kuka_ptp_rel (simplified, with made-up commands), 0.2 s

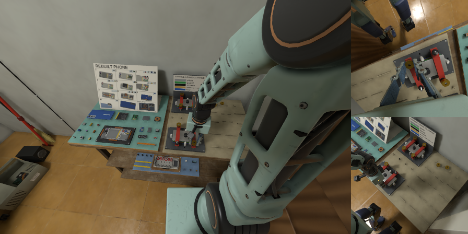R joints -3 8 4 140 -1 32 21, 323 37 73, 0 0 -100, 23 97 0, 25. Torso joints 369. Base. Head 0 49. Camera -2 135 639, 66 0 -75, 0 -100 0

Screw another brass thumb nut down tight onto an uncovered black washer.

PTP_REL {A1 -3.05, A2 -0.02, A3 -3.20, A4 0.03, A5 0.88, A6 -0.07, A7 24.73}
GRIP(20.5)
